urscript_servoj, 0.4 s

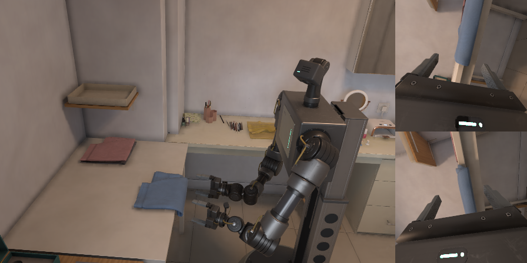R joints 4 1 -56 77 70 1 102, 517 -127 23, 97 -24 1, 1 0 -100, 101. L joints 31 22 -107 82 72 -16 -48, 525 86 22, 93 -36 0, 0 0 -100, 101. Torso joints 749. Base. Camera 485 1264 1062, 3 -89 -46, -100 -5 3
servoj([0.0641, 0.0110, -0.9751, 1.3519, 1.2144, 0.0179, 1.7758]) # right
rq_move(21) # right
servoj([0.5480, 0.3913, -1.8686, 1.4370, 1.2485, -0.2804, -0.8432]) # left
rq_move(21) # left
set_torso([0.749])
set_base([0.000, 0.000, 0.0000])

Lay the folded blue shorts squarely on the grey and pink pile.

servoj([0.0755, 0.0118, -0.9676, 1.3418, 1.2032, 0.0104, 1.7811]) # right
servoj([0.5552, 0.3833, -1.8613, 1.4220, 1.2333, -0.2859, -0.8314]) # left
set_base([0.000, 0.000, 0.0001])
